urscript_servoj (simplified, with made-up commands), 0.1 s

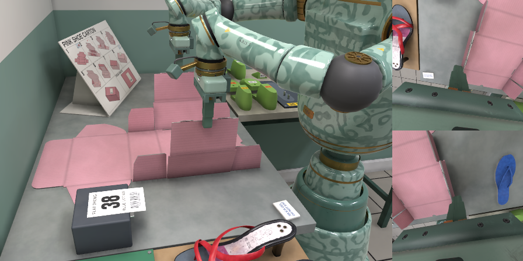R joints 84 40 -71 94 125 -126 94, 519 -218 189, -1 0 -100, 3 -100 0, 0. L joints 88 34 -78 95 124 -121 102, 510 158 188, 0 0 -100, 2 -100 0, 0. Torso joints 322. Base. Camera 681 825 534, -19 -86 -47, -98 20 3
right: servoj([1.4589, 0.6965, -1.2318, 1.6370, 2.1772, -2.2046, 1.6412])
right: rq_move(255)
left: servoj([1.5401, 0.5848, -1.3570, 1.6543, 2.1638, -2.1102, 1.7852])
left: rq_move(255)
set_torso([0.322])
set_base([0.000, 0.000, 0.0000])

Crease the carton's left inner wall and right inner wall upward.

right: servoj([1.4051, 0.7968, -1.1852, 1.6240, 2.1416, -2.1808, 1.5045])
left: servoj([1.4864, 0.7117, -1.3161, 1.6925, 2.1359, -2.0985, 1.6820])
set_torso([0.323])
